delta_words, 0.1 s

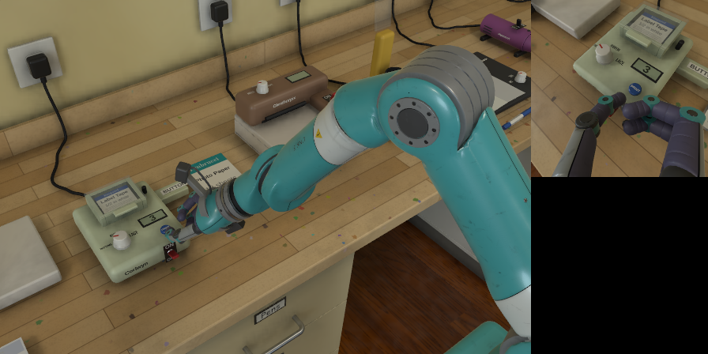R -145 635 587, -74 64 18, 23 0 97, 0, tips 0 0 123, 10 9 91, -10 9 91. Camera 702, 0 66 75, 100 0 0

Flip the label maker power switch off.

R right 7 down 8 near 15 tipaway 0t500500500i500501500m500500500
